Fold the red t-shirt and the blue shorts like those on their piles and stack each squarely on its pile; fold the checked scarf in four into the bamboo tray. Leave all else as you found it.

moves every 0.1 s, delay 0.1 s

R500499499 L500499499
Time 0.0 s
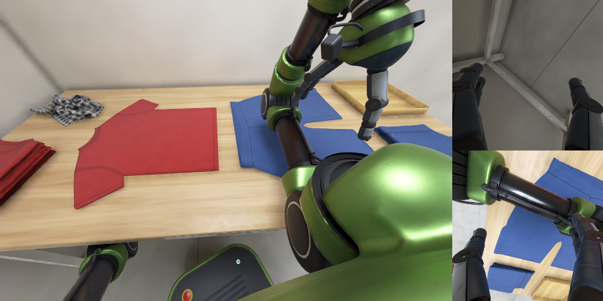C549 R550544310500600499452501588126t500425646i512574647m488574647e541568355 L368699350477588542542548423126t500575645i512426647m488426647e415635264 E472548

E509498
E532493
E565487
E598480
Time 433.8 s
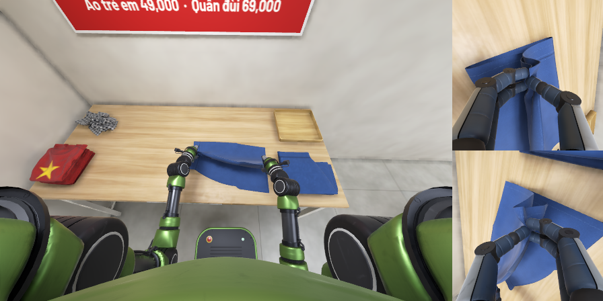C558 R550682336500583555538551423000t500495641i512507644m488506644e553651208 L452692360500583556539449577000t500505641i512493644m488494644e444656230 E500557

R500533466501500500500 L499515485503500500500
R500531469501500500500 L499514486
R500529472 L499513488502500500500
R500523477501501500500 L500510490
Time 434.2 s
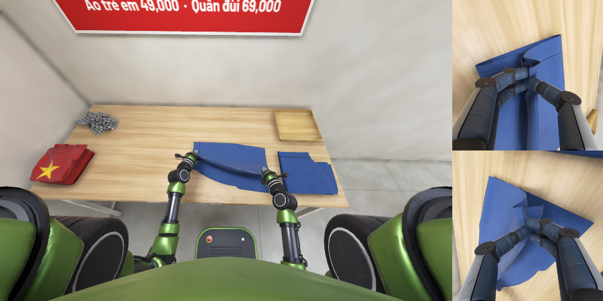C558 R550692326499583556538552424000t500495641i512507644m488506644e552646197 L452697356500581558539446575000t500505641i512493644m488494644e444656225 E500557

R500518482 L500508493501500500500
R500510489
L500502498
hold
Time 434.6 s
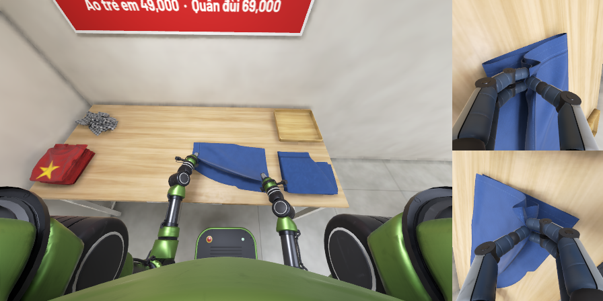C558 R550697321500582557537553424000t500495641i512507644m488506644e552643192 L452700354500581559539446574000t500505641i512493644m488494644e444655223 E500557

hold
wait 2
R499501497502499500500 L500500497502500500500
R499502495504499500500 L500501495504500500500
R499505491507499500500 L501502492507501500500
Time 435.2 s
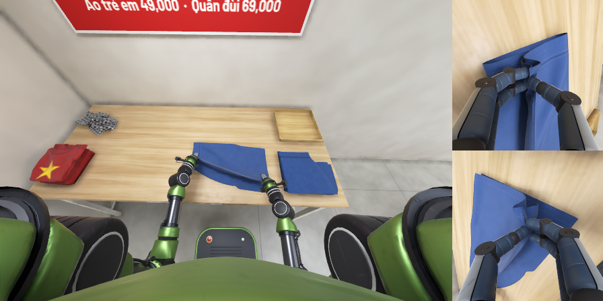C558 R550698320500582557537553424000t500495641i512507644m488506644e552643191 L452700354500580559539445574000t500505641i512493644m488494644e444655222 E500557

R500506488510499500500 L500503489509501500500
R500508486511499500500 L500503488510501500500
R501507486512500499500 L499503487510500500500
R502506488510501499500 L499503489509499500500
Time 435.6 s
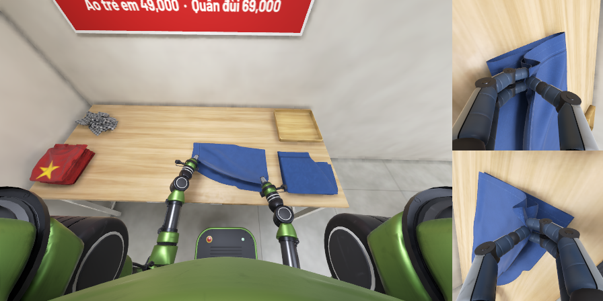C558 R550700318499577564539560430000t500495641i512507644m488506644e550641188 L452701352501575566540439569000t500505641i512493644m488494644e444654218 E500557

R502504490508501500500 L498503491507499500500
R502502494505501500500
hold
hold
